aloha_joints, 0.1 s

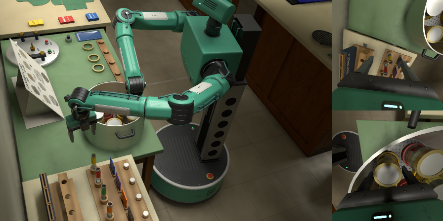R joints 101 -8 -108 90 -79 71 163, 454 180 127, 0 0 -100, 93 37 0, 82. L joints 116 43 -121 71 112 -84 -49, 702 394 266, 0 -1 -100, -94 -33 1, 82. Torso joints 586. Base. Camera 698 1337 1392, -24 -66 -71, -97 22 12
[2.016, 0.754, -2.113, 1.239, 1.951, -1.470, -0.859, 0.74, 1.754, -0.144, -1.877, 1.564, -1.382, 1.246, 2.839, 0.74, 0.586, 0.000, 0.000, 0.000]

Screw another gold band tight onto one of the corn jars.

[2.015, 0.754, -2.113, 1.239, 1.951, -1.469, -0.859, 0.74, 1.752, -0.139, -1.845, 1.564, -1.385, 1.279, 2.520, 0.74, 0.586, 0.000, 0.000, 0.000]
